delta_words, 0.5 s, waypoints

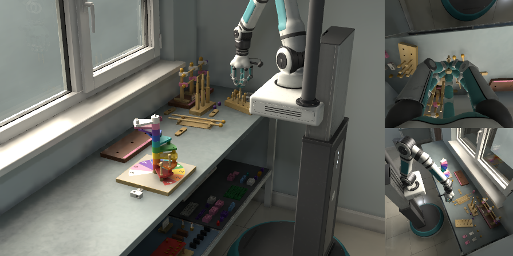R 233 909 2524, -1 100 1, -100 -1 -6, 9, tips 0 -13 146, 12 -3 147, 7 9 146, -7 10 147, -12 -4 147. Base. Camera 1865, 0 41 91, 100 0 0

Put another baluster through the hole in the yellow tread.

R left 77 up 33 near 175 cw 6 tipleft 1 close 9t500508496i486504492m492490493r508489493l514505493
